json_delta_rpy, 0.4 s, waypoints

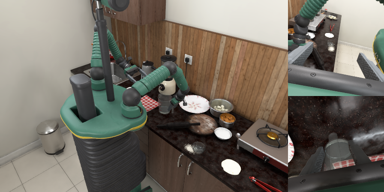R 555 -64 939, -2 42 -91, -100 -5 0, 60. L 350 79 1229, 8 -95 -29, -100 -8 0, 110. Base. Camera -501 -1027 2016, 51 65 -56, 78 -63 -2

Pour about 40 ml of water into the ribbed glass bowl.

{"right": {"position": {"x": 0.3, "y": -0.3, "z": 0.4}, "rotation": {"roll": 0.1, "pitch": -0.4, "yaw": 0.0}, "grip": 0.13}, "left": {"position": {"x": 0.0, "y": 0.1, "z": 0.0}}, "base": {"forward": 0.0, "left": 0.1, "turn_left": 0.0}}
